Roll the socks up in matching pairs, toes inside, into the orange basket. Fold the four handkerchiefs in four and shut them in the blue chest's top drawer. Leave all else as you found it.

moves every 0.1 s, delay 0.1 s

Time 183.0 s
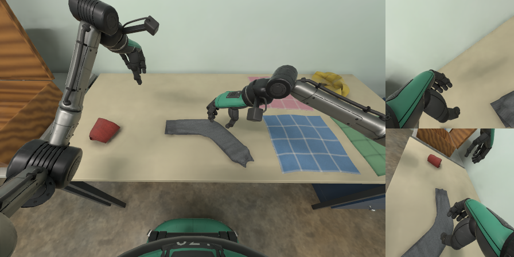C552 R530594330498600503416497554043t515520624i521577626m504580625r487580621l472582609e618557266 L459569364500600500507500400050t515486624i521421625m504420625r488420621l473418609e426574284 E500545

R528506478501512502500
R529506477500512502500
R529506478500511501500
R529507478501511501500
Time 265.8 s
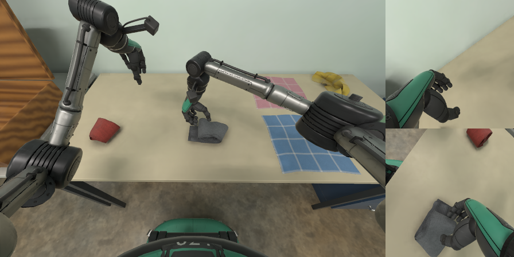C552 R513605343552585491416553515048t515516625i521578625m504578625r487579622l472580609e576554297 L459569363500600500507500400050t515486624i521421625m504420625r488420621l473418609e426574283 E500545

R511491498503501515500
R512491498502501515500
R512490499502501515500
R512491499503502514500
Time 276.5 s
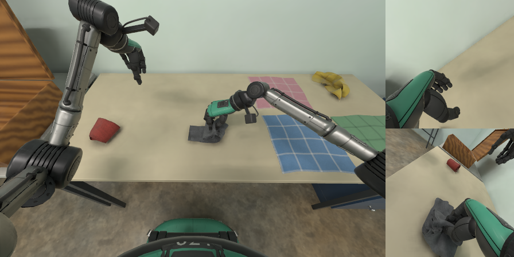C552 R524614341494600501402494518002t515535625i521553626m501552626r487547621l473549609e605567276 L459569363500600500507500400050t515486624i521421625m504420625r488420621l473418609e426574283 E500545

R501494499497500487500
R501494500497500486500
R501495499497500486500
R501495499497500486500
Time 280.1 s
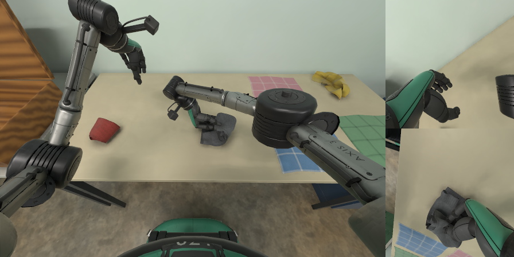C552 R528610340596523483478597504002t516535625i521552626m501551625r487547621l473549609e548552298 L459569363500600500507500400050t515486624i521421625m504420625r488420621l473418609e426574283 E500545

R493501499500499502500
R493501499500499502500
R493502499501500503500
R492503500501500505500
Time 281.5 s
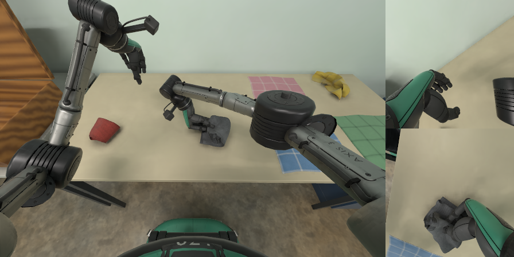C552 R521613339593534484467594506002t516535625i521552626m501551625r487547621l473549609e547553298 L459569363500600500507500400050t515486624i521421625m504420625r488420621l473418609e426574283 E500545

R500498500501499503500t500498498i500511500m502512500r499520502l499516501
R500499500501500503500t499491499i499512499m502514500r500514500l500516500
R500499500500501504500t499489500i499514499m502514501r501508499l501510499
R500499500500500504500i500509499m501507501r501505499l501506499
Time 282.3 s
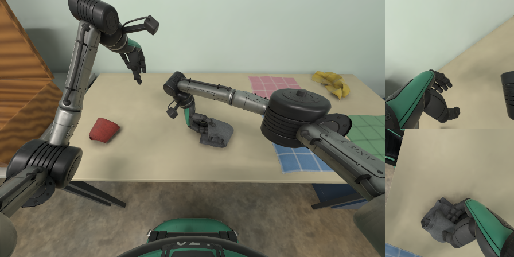C552 R521612339589543485457590508027t515526624i521568625m504568625r488568622l473570609e554553299 L459569363500600500507500400050t515486624i521421625m504420625r488420621l473418609e426574283 E500545

R497498501501500506500i500503500
R493498501502500509500
R492498500502500510500
R492498500502500510500
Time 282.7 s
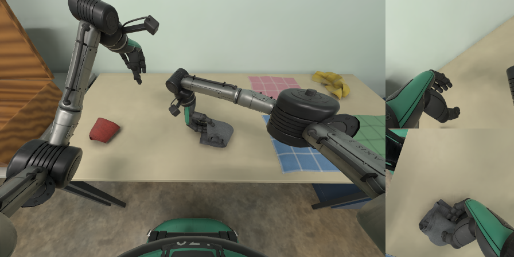C552 R519612340584552486448585509031t515524624i521570625m504570625r488571622l473572609e558553299 L459569363500600500507500400050t515486624i521421625m504420625r488420621l473418609e426574283 E500545

R493498501502500510500
R492497501502500511500t500496500i500503500m500503500r500503500l500504500
R494493500502500512500t500493500i500507500m500507500r500507500l500507500
R495489500502500513500
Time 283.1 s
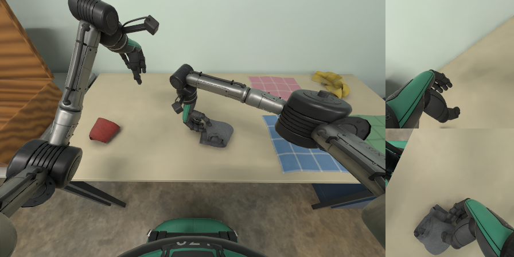C552 R515612340575565488436576511035t515522624i521572625m504572625r488573622l472575609e563553299 L459569363500600500507500400050t515486624i521421625m504420625r488420621l473418609e426574283 E500545

R497487500502501514500
R497486500502501514500
R497486500503500514500l500501500
R497487500503500514500t500497500i500502500m500503500r500502500l500503500
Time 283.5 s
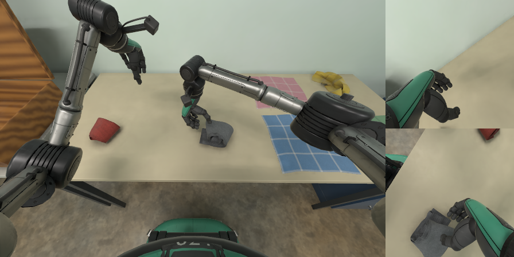C552 R513607340560579490422561514045t515517624i521577625m504577625r487578622l472579609e572554298 L459569363500600500507500400050t515486624i521421625m504420625r488420621l473418609e426574283 E500545

R503489499502501514500t500492500i500508500m500508500r500508500l500508500
R510490499502501514500t500487500i500513500m500513500r500513500l501509500
R514490499503501515500t500486500i500514500m500514500r500514500l501509498
R515490498503501515500t500490500l500506498
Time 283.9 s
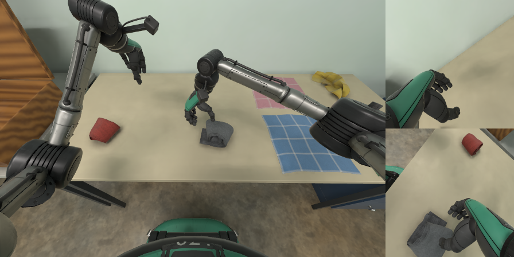C552 R515602340542590493411543516066t515507624i521588625m504588625r487588622l473589609e583556295 L459569363500600500507500400050t515486624i521421625m504420625r488420621l473418609e426574283 E500545

R515490498503501515500l499505498
R514490498502501514500
R513490498502501514500l499505498
R513491499503501515500
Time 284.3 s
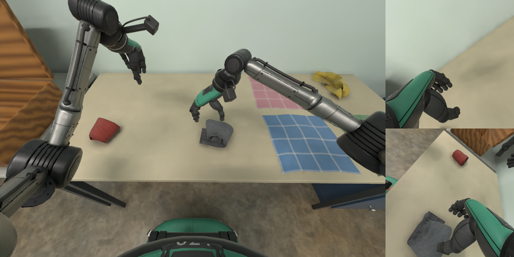C552 R520598339521598496404522519080t515499624i521594625m504594625r487595622l472593608e596558288 L459569363500600500507500400050t515486624i521421625m504420625r488420621l473418609e426574283 E500545

R514491499503501515500
R514492498502501514500
R509495499501501509500
R503498500
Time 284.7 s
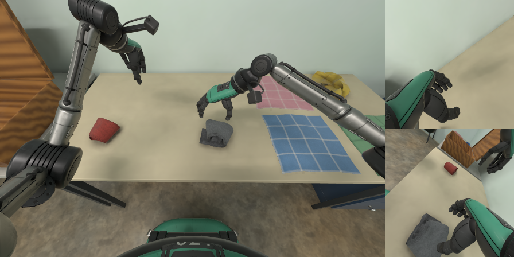C552 R524595339502600500402502520080t515499624i521594625m504594625r487595622l473594608e606560279 L459569363500600500507500400050t515486624i521421625m504420625r488420621l473418609e426574283 E500545

R500499500500500500500
hold
Rt500498500i500502500m500502500r500502500l500504498 L499500499500501500500t500503500i500497500m500497500r500497500l500497500
R500501499t500493500i500508500m500507500r500508500l500507497 L493503496500507500500t500508500i500491500m500492500r500491500l500491499
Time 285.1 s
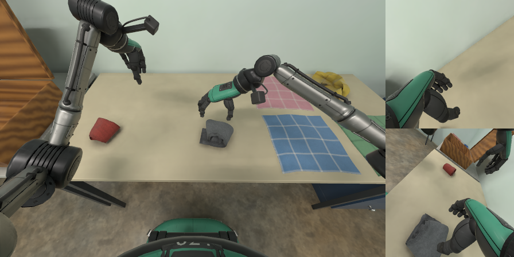C552 R525595339500600500402500521080t515499624i521594625m504594625r487595622l473594608e607560278 L459569363500600500507500400050t515486624i521421625m504420625r488420621l473418609e426574283 E500545

R501502499t500490499i500510499m500510500r500511500l499510495 L486508493500514500500t500513500i500486500m500487500r500486500l500489498
R501503499m500508500l499507496 L482510492500517500500t500516500i500485500m500484500r500484500l500488496
R501503499l499504498e502497499 L482510491500518499500t500515500i500486500m500486500r500486500l500489495
R502502500l500503498 L482510491500518499500l500493497
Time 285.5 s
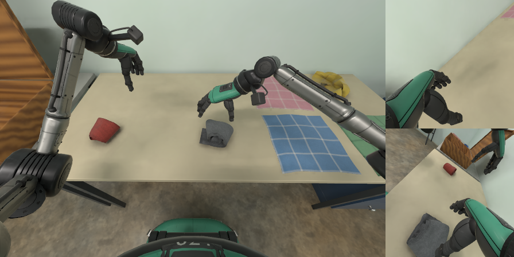C552 R525595339500600500402500521096t515490623i521604624m504604625r487605622l472601604e607561277 L454572361499600500490500400078t515499625i521406625m504406626r487406622l473406607e421576279 E500545

R503502500500501500500 L482510492500517500500l500497499
R502502499l500502499 L483510492500517500500l500499500
R502502499 L483510492500517500500
R502502500 L482510492500517500500
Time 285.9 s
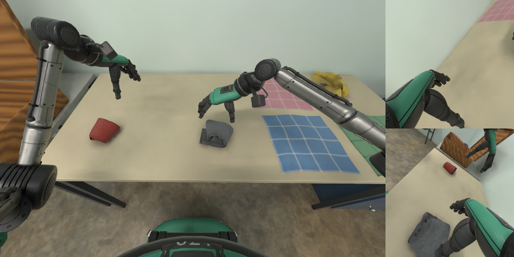C552 R526597339500600500402500521096t515489623i521605624m504605625r487606622l473602604e608560277 L446577357500600501462501407095t515508624i521397625m504398625r487397622l472399604e414578273 E500545

R502502500 L482510492499517499500
R502502499500501500500 L482510491499518499500
R502503499 L482510491500518500500
R502503499 L482510491500517500500
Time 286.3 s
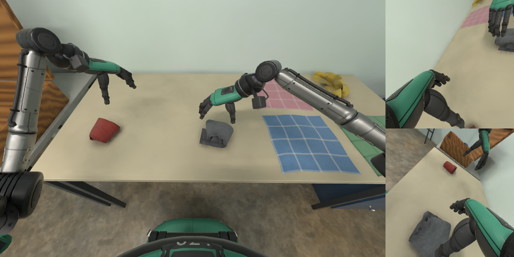C552 R527598339500600500402500522096t515489623i521605624m504605625r487606622l472604603e609560276 L439580354500600500442500418095t515509624i521398625m504398625r487397622l473399604e409578268 E500545

R502502500 L482510492499517500500
R502502500 L482510492500517500500
R502502500 L482510492500517500500
R502502499500501499500 L482510491499517500500
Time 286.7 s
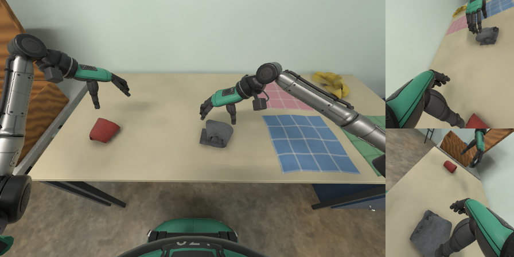C552 R528599339500600500402500522096t515489623i521605624m504605625r487606622l472604603e609561276 L431585350500600501421500438095t515509624i521398625m504398625r487397622l473399604e406577265 E500545

R501502499 L482510492499518500500
R501502500 L482510492500518500500
R502502500 L482510492500517500500
R502502499 L482509492500517500500e492491500
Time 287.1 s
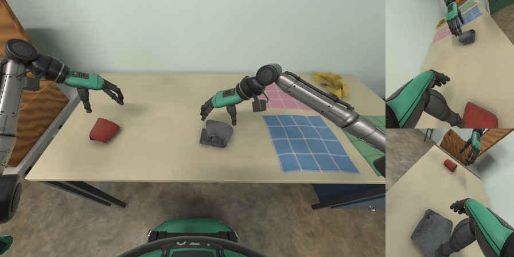C552 R528600338501600500403501523096t515489623i521605624m504605625r487606622l472604603e609561275 L423590347500600500408500461095t515509624i521398625m504398625r487397622l473399604e403575265 E500545

R502502499500501500500 L482509491500517500500e489487500
R502502499 L482510491500517500500e488485500
R502503499r500499500 L483511491499517500500t500503499i500498499m500497500r500497500l499497498e489485501
R503506500t500499500i500501500m500501500r500501499l500501500 L487516492499518500500m500496500e492488501
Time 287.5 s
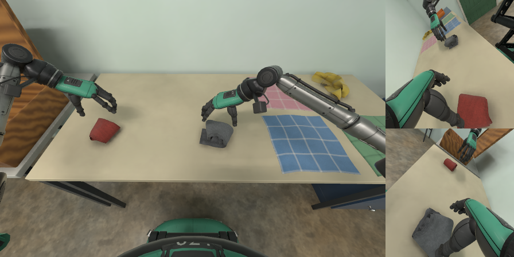C552 R529601338501600500403500524096t515489623i521605624m504605625r487606622l472604603e610561275 L416594343500600500401500485096t515509624i521398625m504398625r487397622l473399604e399571265 E500545

R503508500 L491520492500518500500m500497500e495491502
R503508500r500501500 L494523492500517500500e499495503
R502507500 L494521493500516500500i500499500e500496504
R501505500 L497514495500510500500
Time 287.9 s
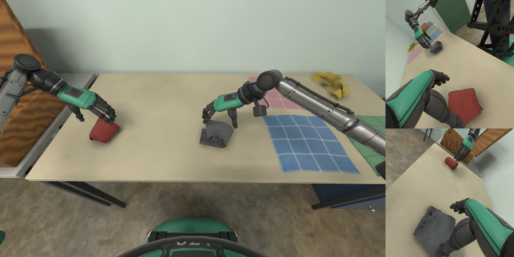C552 R530604338501600500403501524096t515488623i521606624m504606625r487607622l472603603e610562274 L412603340500600500401500511096t515511623i521395624m504395626r487394622l472400604e397567265 E500545

L499504498500504500500
hold
hold
R501505499 L500506500t500501500m500499500r500499500l500496498
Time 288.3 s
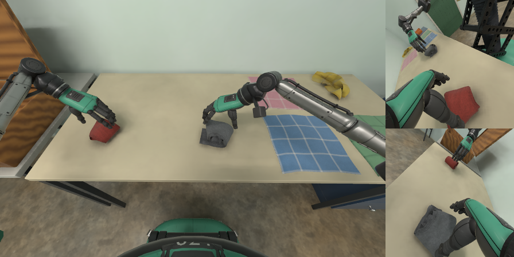C552 R530605338501600500403501524096t515488623i521606624m504606625r487607622l472603603e610562273 L412605339500600500402500518096t515511623i521395624m504395626r487394622l472400604e397566266 E500545

R501511499 L499512500i500499500
R501514499 L499515499
R501513499 L499514499
R501512499 L499514500500501501500
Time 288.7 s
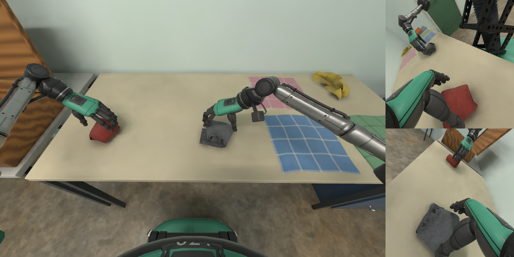C552 R531610338501600500403501524096t515488623i521606624m504606625r487607622l472603603e610563273 L411610339500600500402500517096t515512623i521395625m504394626r487393622l472396602e398567266 E500545

R501512499 L499514500
R501513499 L499514499
R501513499 L500514499
R501513499500500501500 L499514499
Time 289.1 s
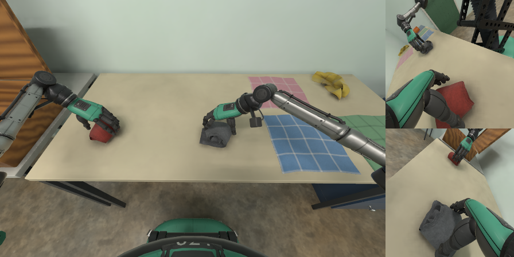C552 R531615338500600500403500524096t515488623i521606624m504606625r487607622l472603603e610565272 L411616339500600500402500518096t515512623i521395625m504394626r487393622l472396602e399568266 E500545

R501512499 L499513500
R500507500 L500508500500501500500
R500502500 L500502500
hold
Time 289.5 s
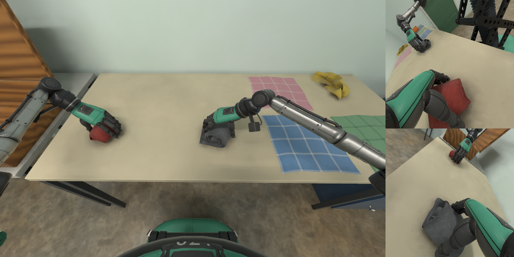C552 R531619338499600500403499524096t515488623i521606624m504606625r487607622l472603603e609567271 L411621339500600500402500519096t515512623i521395625m504394626r487393622l472396602e400570266 E500545

hold
Rt501502501i500497501m500498500r500497500l500497502 Lt500497501i500503501m500503500r500503500l500502501
Rt500508501i500492501m500492500r500492500l500493504 Lt500492502i500509501m500508500r500508500l500506503
Rt500512501i500489501m500488500r500489500l500490505 Lt500489501i500511500m500511499r500512500l500508504
Rt500513501i500488500m500488500r500489500l500490504 Lt500488501i500510500m500511500r500512500
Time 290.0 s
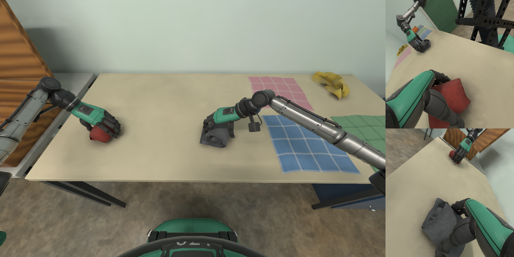C552 R531619337499600500403500524093t515492624i521599626m504601625r487601622l472597606e610567271 L411620339500600500402500519090t515507625i521403626m504400626r487399622l472400605e400569266 E500545

Ri500488500m500488500r500489500l500489502 Lt500490499i500509499m500512500r500512500l500505502
Ri500488500m500488500r500489500l500489501 Lt500490500i500511500m500512500r500512500l500508503
Rt500504498i500488500m500488500r500489500l500488500 Lt500489500i500511500m500512500r500512500l500512502
Rt500508499i500488500m500488500r500488500l500488500 Lt500488500i500512500m500512500r500512500l500515501
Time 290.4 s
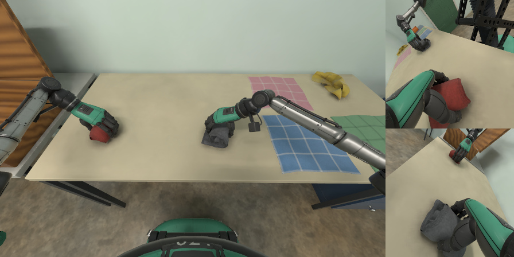C552 R531619337500600500403500524068t515503625i521586625m504587625r487588622l473584609e610567271 L411620339500600500402500519066t515495624i521414625m504413625r487413622l472407608e400569266 E500545

Rt500511500i500488500m500488500r500488500l500489500 Lt500490500i500512500m500512500r500512500l500513500
Rt500512500i500488500m500488500r500488500l500495500 Lt500491500i500512500m500512500r500512500l500512500
Rt500512500i500494500m500494500r500494500l500497500 Lt500490500i500505500m500505500r500505500l500506500
Rt500511500i500495500m500495500r500495500 Lt500490500i500504500m500505500r500504500l500505500
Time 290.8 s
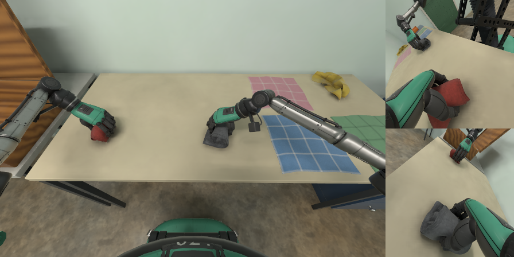C552 R531619338500600500403500524039t515515624i521569626m504570626r487571622l472571609e610567271 L411620339500600500402500519036t515482625i521431626m504430625r487430622l472427609e400569266 E500545

Rt500504500i500498500m500499500r500496500l500497500 Lt500497499i500504499m500502499r500507500l500508500
Rt500504499i500494499m500496499r500491500l500493500 Lt500493498i500508499m500505499r500509500l500509500
Rt501509498i500491498m500494499r500491500l500492500 Lt501489497i500510498m500506499r500508500l500507500
Rt501511498i500491498m500494499
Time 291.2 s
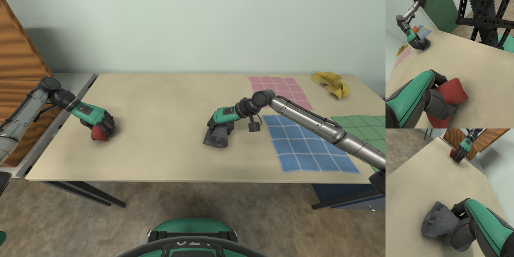C552 R531619338500600500403500524029t515521624i521565625m504567625r487564622l472565609e610567271 L411620339500600500402500519025t515475624i521436625m504434625r487438622l472436609e400569266 E500545

Rt501510498m500496499l500497500 Ll501502500
Rt500508499i500494499m500496500r500497499l500497500 Li500505499m500502500r500503499l501502500
Lt500495499l500502500
Rt500505499r500496500l501498500 Lt500497500i500503500l500502500
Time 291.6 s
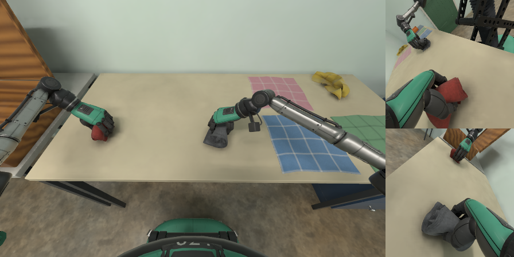C552 R531619338500600500403500524019t516527624i521561625m504562625r487559622l472560609e610567271 L411620339500600500402500519018t516472623i521439625m504437625r487441622l473439609e400569267 E500545

Rt500504499m500497499r500496500l501497500 Lt499498500r500502500l500502500
Rt500503500i500496500 Lt499499500r500503500
Rt500502500m500498500l500498500 Lm500501500l500502500
Rr500498499 Lt500498500
Rr500497499l500499500 Lt500498500
